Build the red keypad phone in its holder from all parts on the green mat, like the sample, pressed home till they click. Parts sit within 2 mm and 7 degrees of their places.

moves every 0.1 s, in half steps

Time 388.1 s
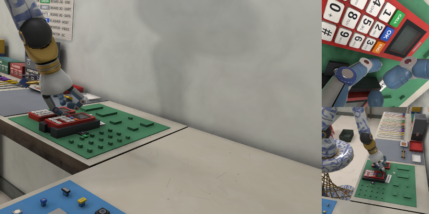C514 R438563440524591534552459575009t500500646i517510608m484510608e380438405

R505500507
hold
hold
hold
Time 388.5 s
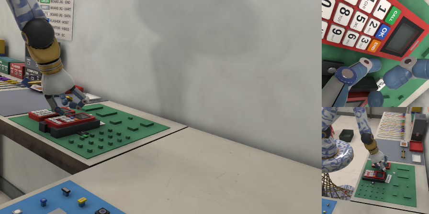C514 R438563441524591534552459575009t500500646i517510608m484510608e380439406

R501498497500498500500
R502498495500496500500
R505498491500492500500
R509500492500490500500
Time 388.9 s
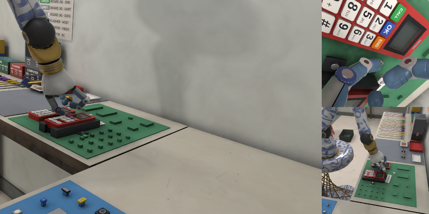C514 R439563440522591535548459577009t500500646i517510608m484510608e381439405

R510500498
R508500503
R506500508500498500500
R507500510
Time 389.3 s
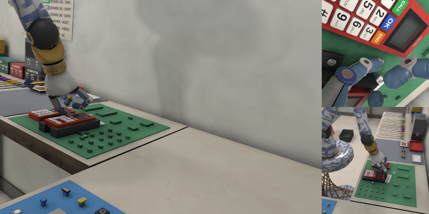C514 R441563441521591535546459578009t500500646i517510608m484510608e382439406

R508500514
R508500514
R508500514
R508498514
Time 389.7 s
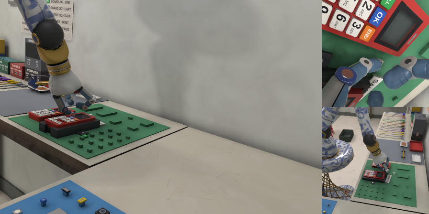C514 R443563444521591535546459578009t500500646i517510608m484510608e383440408

R508498514
R508500514
R508500514
R507500512
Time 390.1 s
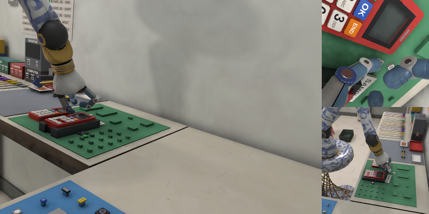C514 R444563447521591535546459578009t500500646i517510608m484510608e383442410

R502498506
R500494500
R498484494
R498476496498500501500
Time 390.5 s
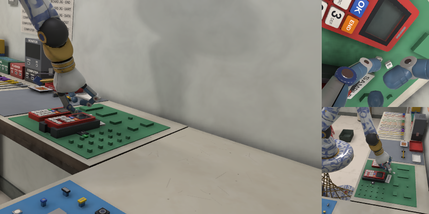C514 R444561446521591535546459578009t500500646i517510608m484510608e383441409

R501472506484492509500e473504514
R506470513470484515500e465526545
R508470514458480518500
R511466515450478521500
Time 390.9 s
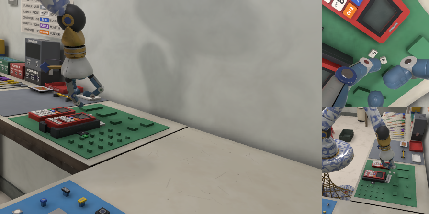C514 R445554449508598516539482590009t500500646i517510608m484510608e377445415

R510468513455480522500
R507482506472490512500
hold
R499498498498500501500
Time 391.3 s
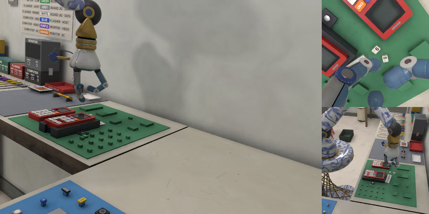C514 R446551449501600499534500594009t500500646i517510608m484510608e378452423

R500500500
hold
Rt500498501i500500502m499500502
Rt500481506i506503517m494503517
Rt500455509i524514535m476514535
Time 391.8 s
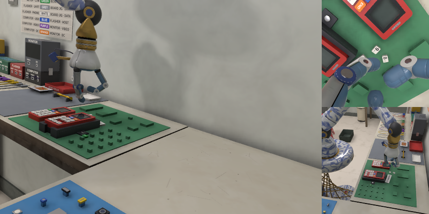C514 R446551449500600499534501594014t500496648i517510613m483510612e378452423

Rt500435503i545526536m455526536
Rt500442496i548528521m452528521
Rm467519505
Rt500481494
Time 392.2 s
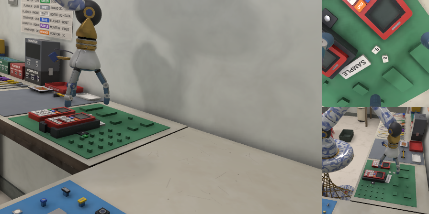C514 R446551449500600499534501594134t500428650i566538648m434538648e378452423

Rt500490497i505503499m495503499
Rt500494498
Rt500503499i496498500m504498500
Rt500511499i491495500m509494500
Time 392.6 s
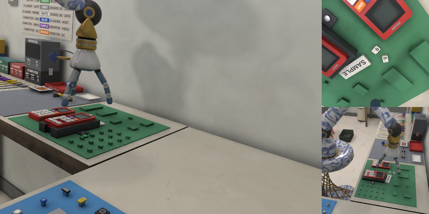C514 R446551449500600499534501594142t500419647i570541647m430541647e378452423

Rt500512500i490494500m510494500
Rt500510499i491495499m509495499
Rt500507499i491495499m509495499
Rt500505500i491495500m509495500
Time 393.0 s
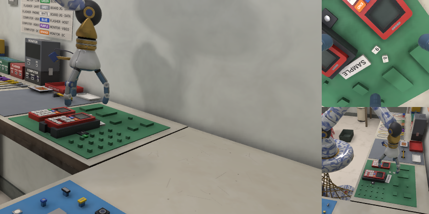C514 R446551449500600499534501594117t500434646i557533647m443533647e378452423

Rt500505500i490494500m510494500
Rt500506500i489494500m511494500
Rt500507500i490494500m510494500
Rt500508500i490494500m510494500
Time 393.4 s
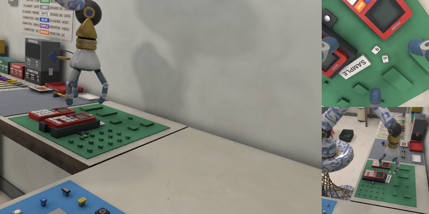C514 R446551449500600499534501594094t500440646i546526647m455526647e378452423

Rt500508500i490494496m510494496
Rt500508500i490494492m510494492
Rt500508500i490494489m510494489
Rt500509499i489494490m511494490
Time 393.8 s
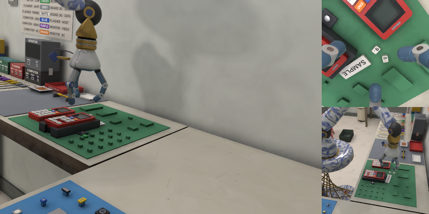C514 R446551449500600499534501594067t500450647i533519639m468519639e378452423

Rt500512493i490494493m510494493
Rt500512490i490494496m509495496
Rt500512488i492495499m508495499
Rt500511492m505497500
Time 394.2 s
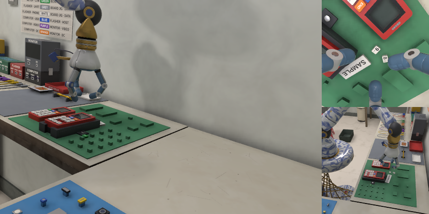C514 R446551449500600499534501594040t500465637i521512633m478512633e378452423

Rt500509496i496497500m504498500
Rt500507499i495497500m505497500
Rt500505500
Rt500505500
